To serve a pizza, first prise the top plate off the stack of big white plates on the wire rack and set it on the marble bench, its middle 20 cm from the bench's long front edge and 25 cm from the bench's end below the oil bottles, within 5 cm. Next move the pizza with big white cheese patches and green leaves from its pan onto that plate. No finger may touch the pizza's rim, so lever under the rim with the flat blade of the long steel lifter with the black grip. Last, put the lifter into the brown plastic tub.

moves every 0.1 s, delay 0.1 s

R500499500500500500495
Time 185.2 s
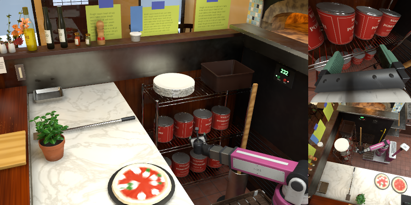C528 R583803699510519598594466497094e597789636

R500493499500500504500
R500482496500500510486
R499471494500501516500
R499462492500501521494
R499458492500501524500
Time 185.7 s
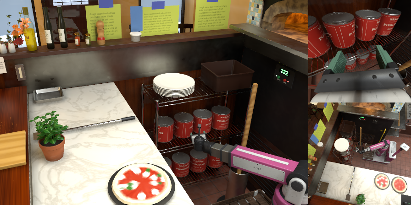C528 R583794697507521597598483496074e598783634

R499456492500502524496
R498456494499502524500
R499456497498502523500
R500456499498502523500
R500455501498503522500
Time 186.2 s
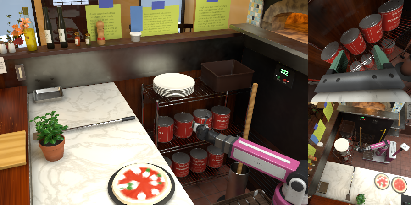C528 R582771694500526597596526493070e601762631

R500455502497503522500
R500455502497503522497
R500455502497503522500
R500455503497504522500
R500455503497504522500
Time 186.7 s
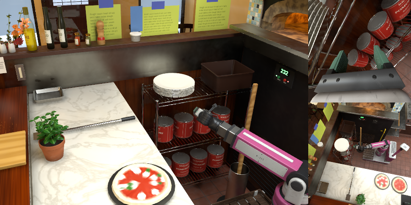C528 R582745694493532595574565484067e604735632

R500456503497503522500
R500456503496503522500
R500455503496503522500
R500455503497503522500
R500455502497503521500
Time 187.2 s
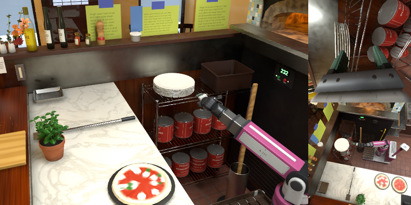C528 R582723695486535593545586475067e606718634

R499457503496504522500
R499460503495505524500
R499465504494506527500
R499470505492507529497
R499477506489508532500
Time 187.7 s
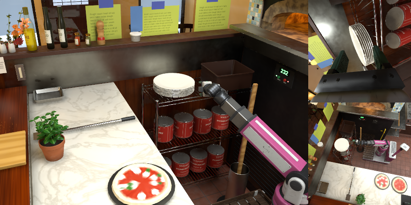C528 R581702696478536591500593463067e608699636

R498482506487509535500
R497488506485510537500
R496493507482511540500
R496498508480512542500
R495500508480512542500
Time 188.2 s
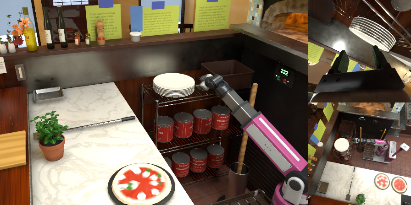C528 R580696699467543584437557446064e610688642

R495503508479513542500
R495505509477515541497
R494508509475515540500
R493510510474516539500
R493512510472516537500
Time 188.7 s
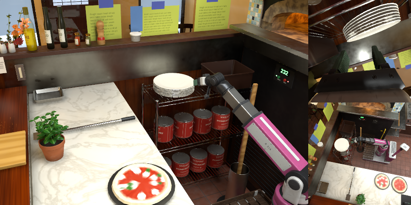C528 R576699704452547574413466466061e613689652

R492514510471516536500
R491516511472515534500
R489517513474514531497
R487517514477512525500
R486518515481510520500
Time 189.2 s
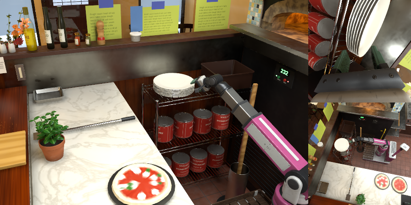C528 R570708710441551563446417517058e612695662

R487516514486508515500
R488514513489506510500
R492509509493504506500
R497504504
hold
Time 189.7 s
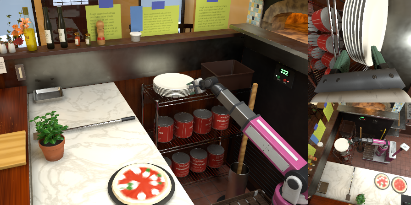C528 R565715715439552560463414536058e608700668

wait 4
R500498501
hold
hold
hold
R501500502
R501501504
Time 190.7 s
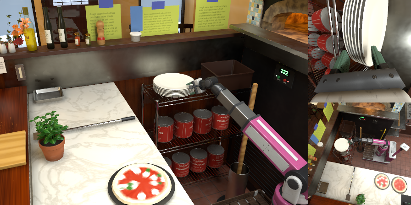C528 R565714715439552560463414536058e608700668

R500502505
R499502506
R500501506
R500501505
R500502504
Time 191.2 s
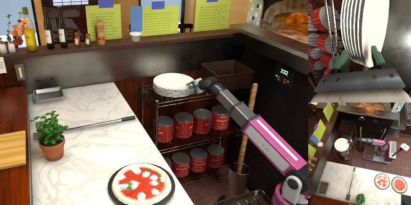C528 R564716718439552560463414536058e608701670

R500502504
R500502503
R500503502
R500503501
R500503500
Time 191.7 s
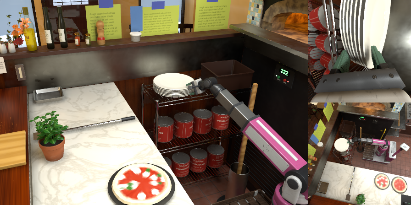C528 R564717719439552560463414536058e608702672

R500504500
R501504501
R501504501
R500499501
hold
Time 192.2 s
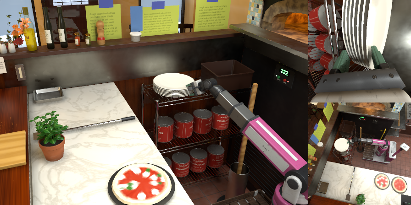C528 R564719719438551560463414535059e608704672

hold
R501500500
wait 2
R501502500
R502505500
R505504496
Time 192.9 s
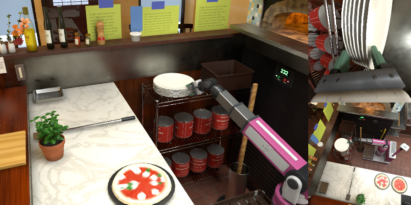C528 R564719719439551560463414536059e608704672

R509502492
R513501489
R514501487
R514501487
R514501487
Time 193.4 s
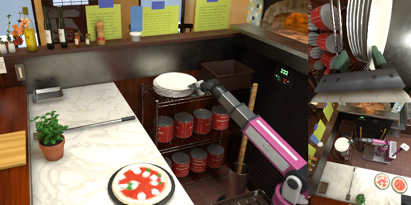C528 R568718716438550560463414534060e611704668

R514501487
R513500488
R513500489
R512501490
R508502493
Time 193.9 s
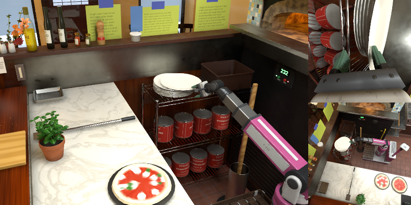C528 R574717710438550560463414535060e617703662

hold
hold
R501501500
hold
R501500500500500499491
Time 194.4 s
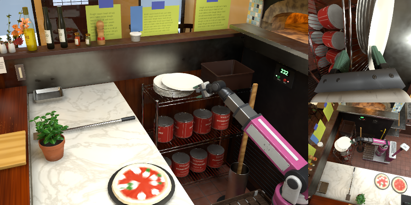C528 R575717708438551560464414536059e619703661

R501493501502502502500
R502487502504505504487
R500486507507505506500
R498489513508504507489
R496493518509502508500
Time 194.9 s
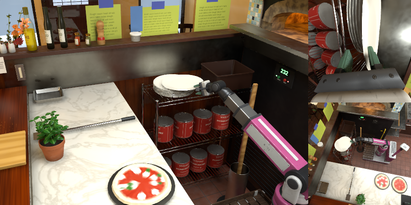C528 R575713710438541567472409530032e618703659

R495496520509501508494
R494499518508500507500
R493500514506500505500
R496500508
hold
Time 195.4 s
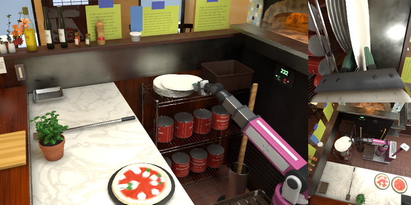C528 R572712719435525572484403518026e617709664

hold
R500499500500500500474
hold
hold
hold
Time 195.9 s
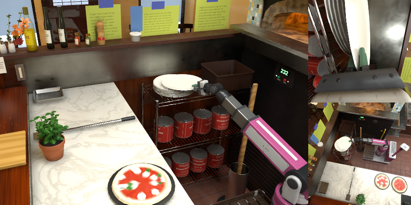C528 R571712719436524572483403518006e616709665

hold
hold
R501490500500500503500
R500480500502500504500
R499470501504500505500
R497467501506499505500
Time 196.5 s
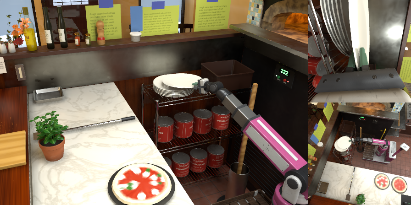C528 R571707719435524572484403518006e616707665

R493468499506498505500
R487474497505497505500
R476481494504494504500
R465487492503491503500
R454492489502489503500
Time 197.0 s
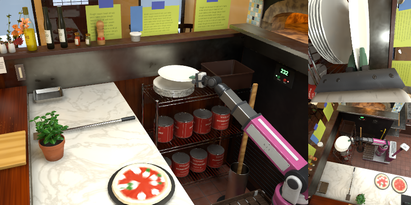C528 R563695717429517568488401511006e613698665

R447495486501487503500
R443497485501486502500
R443497485501486502500
R443497485501486503500
R444497485501486503500
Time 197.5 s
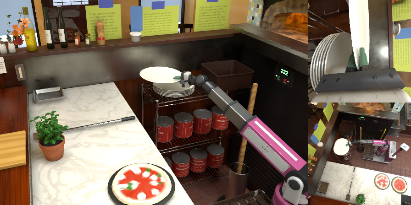C528 R534693709414516548486401508006e594696668

R444497485501486502500
R444497485501486502500
R444497485500486502500
R444498486500486502500
R444499485500486502500
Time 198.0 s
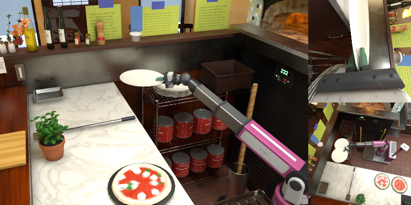C528 R504693700404517523484401504006e570695672

R445499486500487502500
R445499486500487502500
R445501487500487501500
R444502487500487501500
R445502488500488501500
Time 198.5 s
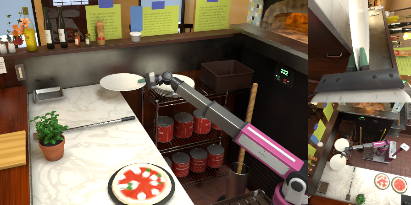C528 R474695692402519498481402499006e543694677

R445502488500488501500
R446503489499488500500
R447503489499488500500
R449502489499488501500
R456501491499490501500
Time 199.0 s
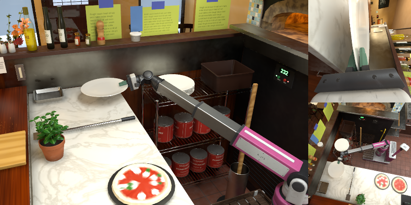C528 R444697685406523476478403494006e513694682

R463501492499492501500
R473500493499494501500
R482499497499495502500
R492498499
R498497500
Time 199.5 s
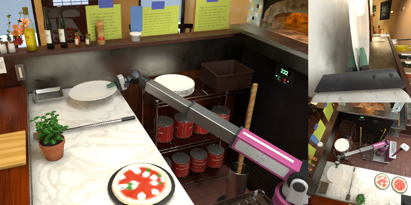C528 R428699682410525463477403491006e492694685

hold
R501496500498500504500
hold
hold
hold
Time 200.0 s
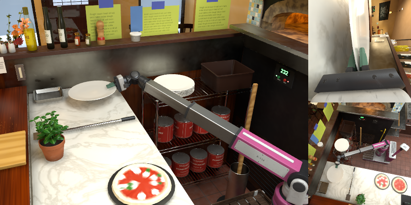C528 R428699681410523463479403491006e492695685

hold
R502495501
R502495501498500503500
hold
R501496500499500503500
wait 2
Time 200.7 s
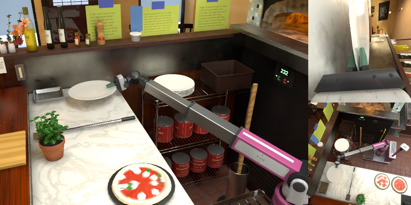C528 R428699681410523463479403491006e492695685

R501503500500500500500
R501510500500500498500
R500512500501500497500
R500511500501500497500
R501511500501500497500
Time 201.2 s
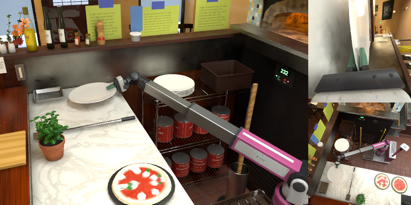C528 R428703681411528464474404489006e491697685

R501511500502500494516
R500506500503500492500
R501501500503500492522
R504502501503499491500
R507502502503499490500
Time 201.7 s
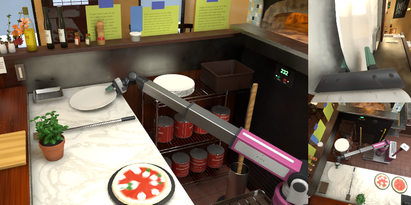C528 R427708681416543466460410484028e488695684

R509502504504500491500
R511502505503500493500
R512503505502500495500
R513503505501500497504
R513501505
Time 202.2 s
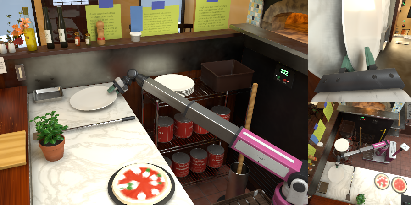C528 R432711683423556469448417479028e489691685

R514499506500500499507
R514498505
R513497505
R508497504
hold
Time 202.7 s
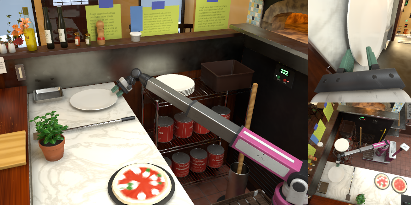C528 R438711685424557469447418479035e495691687

hold
hold
R501499500
hold
R501500500
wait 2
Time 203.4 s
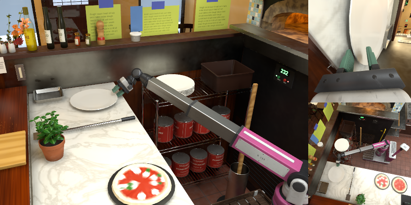C528 R439711686424557469447418479035e495691687

hold
R506489500498502499500
R510478499496503498504
R512470495493505498500
R511468490491507497500
R506473481489508496500
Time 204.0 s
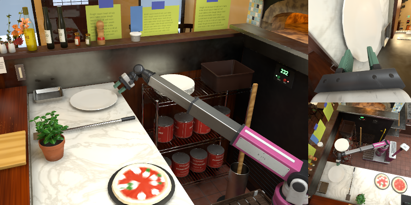C528 R442702684424557469444418488039e498685686

R500479471487509495500
R491487457484511494500
R483493445482514493500
R479497438480515493500
R479498437480514493500
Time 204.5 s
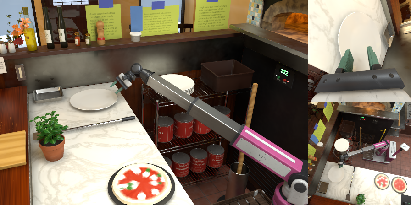C528 R438695662424557469436427523039e496677668

R480498437480514493500
R479497437480515492500
R479497438480515492500
R479498438480514493500
R479498438480514493500
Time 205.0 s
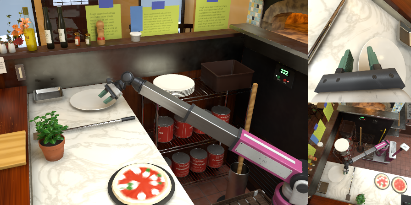C528 R427695628424557469439453563039e487677637

R479498438480514493500
R480499441480514493500
R481502447482513493500
R484507460486510495500
R487512473490507497500
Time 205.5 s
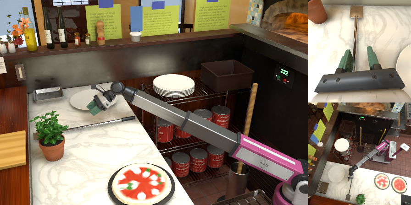C528 R416696596424556468454487588039e477678608

R490517483492505497500
R491521488494504498500
R492521493496503499500
R494517497497502499500
R497509500
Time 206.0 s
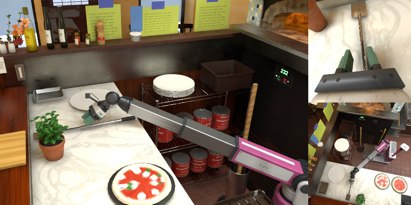C528 R410707588423556468461499592039e471687599

R499503501
R501499501
hold
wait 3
R501497502
hold
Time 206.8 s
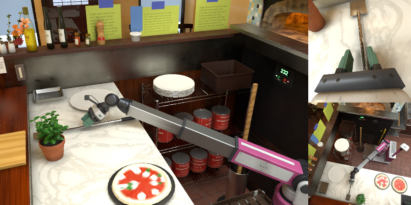C528 R410708588423556468461500592039e470689598

R501498501
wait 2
R500500501
R500502502
R500503503
R501503503500501500500
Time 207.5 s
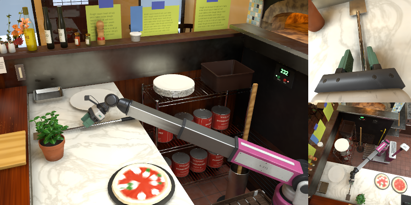C528 R410709589423556468461500592039e470690599

R501503502
R500504502
R500504502
R501503502
R501502501
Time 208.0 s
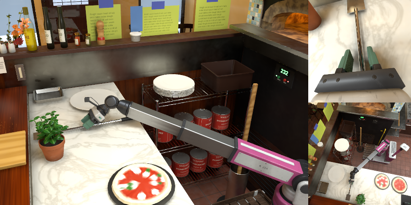C528 R409712590423556469462500593039e470693599

R501503501
R501503501
R501498501
hold
hold
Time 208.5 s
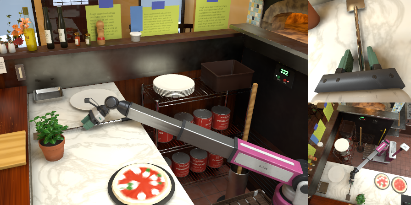C528 R409713590424556469462500593039e470694599

hold
hold
hold
hold
hold
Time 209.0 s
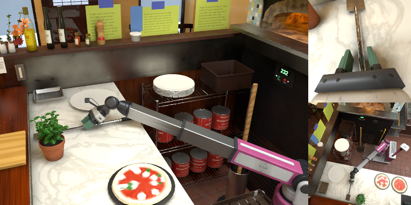C528 R409713590423556469462500593039e470694599

hold
R501498501500500500461
hold
hold
hold
hold
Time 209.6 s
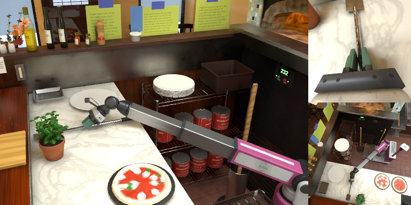C528 R409713590423556469462500593015e470694599

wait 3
R505488502
R509478504
R515472507
R520473509
R529477514500499500500
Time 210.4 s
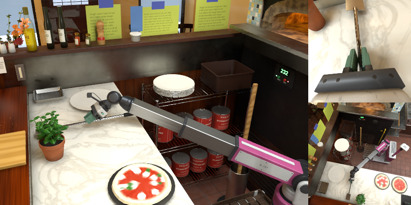C528 R414705592423556469462500593015e473687601

R539482518500498500500
R550487524500498500500
R559490527500498500500
R563491523500497500500
R564493516500497499500
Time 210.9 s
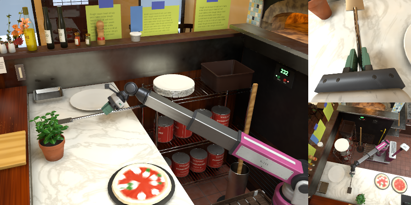C528 R438698603424556466459500591015e494680611

R564496506500496499500
R564497497500495500500
R565498487500494500500
R565499480500493500500
R566499475500493500500
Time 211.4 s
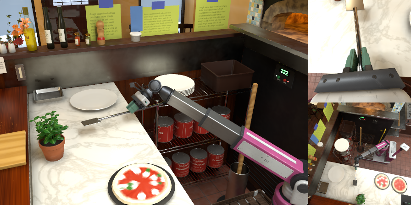C528 R473697603428556459451500587015e526680615

R566500474500493500500
R566500474500493499500
R566499474500492499500
R566500474500492499500
R566500474500492500500
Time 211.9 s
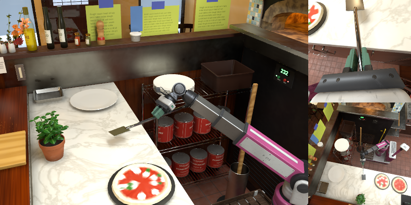C528 R508697589435557450439500580015e557682606

R566500474500492500500
R566500474501492499500
R564501474501493499500
R559501475500493499500
R547505477500494499500
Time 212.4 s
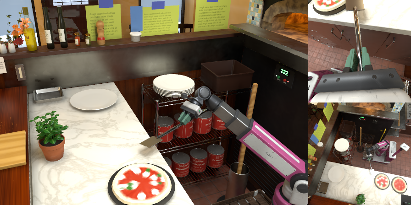C528 R543699575442558443429499571015e587684596

R535508479500495499500
R525511481500496499500
R519512482501497500500
R515513484501497500500
R511512486
